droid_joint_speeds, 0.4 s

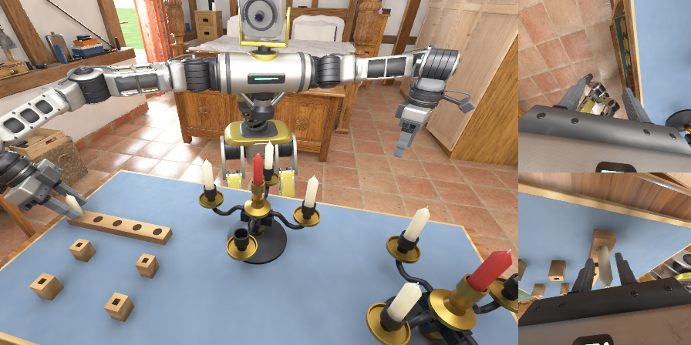R joints 94 74 -105 55 124 -94 64, 404 -510 61, -6 49 -87, -99 -11 0, 38. L joints 117 75 -103 114 -78 99 -100, 371 340 166, 0 0 -100, 66 -75 0, 67. Torso joints 350. Base. Camera 889 -120 488, -80 10 -59, 12 99 1

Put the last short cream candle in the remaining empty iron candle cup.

[0.00, 0.00, 0.00, 0.00, 0.00, 0.00, 0.00, 1.00, 0.00, 0.00, 0.00, 0.00, 0.00, 0.00, 0.00, 0.39, 0.000, 0.000, 0.000, 0.000]
